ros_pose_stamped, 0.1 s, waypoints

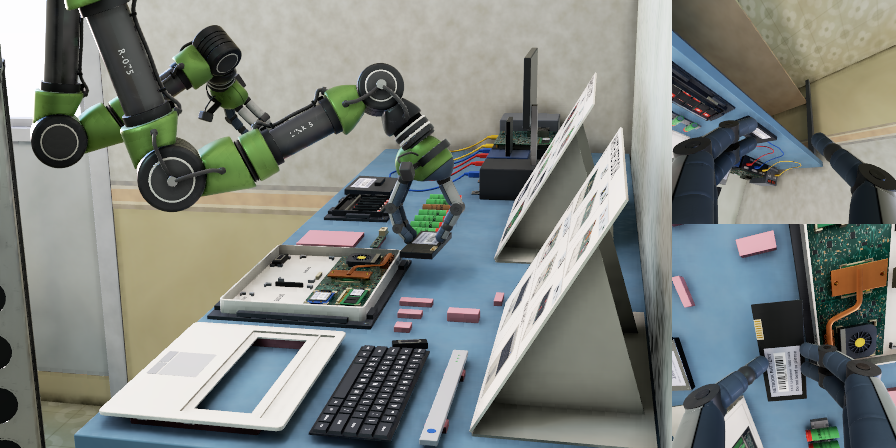R 560 -298 74, 1 0 -100, -81 59 -1, 34, tips 0 -26 145, 12 25 146, -12 25 146. L 420 330 137, 52 17 -84, -37 93 -4, 59, tips 0 39 146, 12 -37 147, -12 -37 147. Base. Camera 16 -1761 503, 25 93 -26, 96 -27 -3
right_pose: {position: {x: 0.5603, y: -0.2975, z: 0.0735}, orientation: {x: -0.455, y: 0.891, z: -0.003, w: 0.002}}
right_gripper: {position: 0.0338}
right_thumb: {thumb_x: 0.0000, thumb_y: -0.0256, thumb_z: 0.1449}
right_index: {index_x: 0.0115, index_y: 0.0252, index_z: 0.1464}
right_middle: {middle_x: -0.0115, middle_y: 0.0253, middle_z: 0.1463}
left_pose: {position: {x: 0.4197, y: 0.3296, z: 0.1370}, orientation: {x: -0.185, y: 0.940, z: 0.032, w: 0.283}}
left_gripper: {position: 0.0590}
left_thumb: {thumb_x: 0.0000, thumb_y: 0.0390, thumb_z: 0.1455}
left_index: {index_x: 0.0115, index_y: -0.0371, index_z: 0.1469}
left_middle: {middle_x: -0.0115, middle_y: -0.0371, middle_z: 0.1469}
base: {forward: 0.0000, left: 0.0000, turn_left: 0.000}

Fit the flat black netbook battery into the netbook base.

right_pose: {position: {x: 0.4667, y: -0.2609, z: 0.0735}, orientation: {x: -0.467, y: 0.884, z: -0.003, w: 0.001}}
right_gripper: {position: 0.0188}
right_thumb: {thumb_x: 0.0000, thumb_y: -0.0098, thumb_z: 0.1393}
right_index: {index_x: 0.0115, index_y: 0.0125, index_z: 0.1426}
right_middle: {middle_x: -0.0115, middle_y: 0.0124, middle_z: 0.1424}
left_pose: {position: {x: 0.4200, y: 0.3298, z: 0.1370}, orientation: {x: -0.185, y: 0.941, z: 0.032, w: 0.283}}
left_gripper: {position: 0.0595}
left_thumb: {thumb_x: 0.0000, thumb_y: 0.0397, thumb_z: 0.1454}
left_index: {index_x: 0.0115, index_y: -0.0375, index_z: 0.1469}
left_middle: {middle_x: -0.0115, middle_y: -0.0375, middle_z: 0.1469}
base: {forward: 0.0003, left: 0.0003, turn_left: 0.000}
